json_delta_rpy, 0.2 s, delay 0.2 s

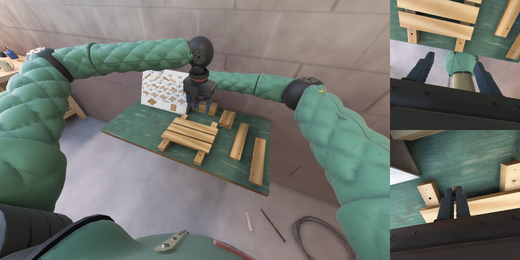R 864 144 113, 0 -1 -100, -21 -98 1, 6. L 596 87 315, 0 0 -100, -25 -97 0, 73. Base. Head 11 45. Camera 146 18 648, 68 13 -72, 18 -98 0

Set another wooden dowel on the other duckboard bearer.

{"right": {"position": {"x": -9.1, "y": 32.1, "z": -14.0}, "grip": 0.00}, "left": {"position": {"x": -0.2, "y": 0.4, "z": 0.1}}}
